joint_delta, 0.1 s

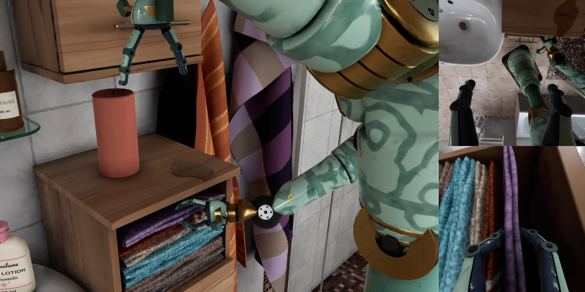R joints 27 15 -75 63 -112 -28 156, 416 63 163, 76 64 -10, 13 0 99, 10, tips 0 -10 96, 0 11 96. L joints 140 55 -127 123 -65 82 -33, 309 185 482, 0 0 -100, 0 -100 0, 83, tips 0 50 96, 0 -49 97. Torso joints 661. Camera -135 513 592, 65 -66 -37, -71 -70 1

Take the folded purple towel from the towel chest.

R401537576633577561346490t500525482i500466473 L501501500501500500500500
